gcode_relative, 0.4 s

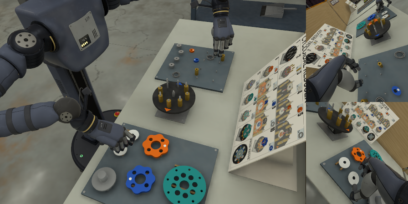R 449 -286 33, 0 0 -100, 90 43 0, 32, tips 15 15 108, 16 79 109, 6 43 75, -10 40 66, -22 39 60. L 579 248 97, 1 -2 -100, -52 85 -3, 26, tips 15 -27 124, 23 -67 125, 7 -67 125, -10 -40 66, -22 -39 59. Base. Camera 830 -571 707, -41 55 -73, 85 51 -9

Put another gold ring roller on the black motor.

T1 G91 G1 X0.0 Y0.0 Z0.0 A0.0 B0.0 C0.0 S31.9
T2 G91 G1 X6.1 Y63.6 Z-24.7 A0.7 B0.4 C13.8 S25.5
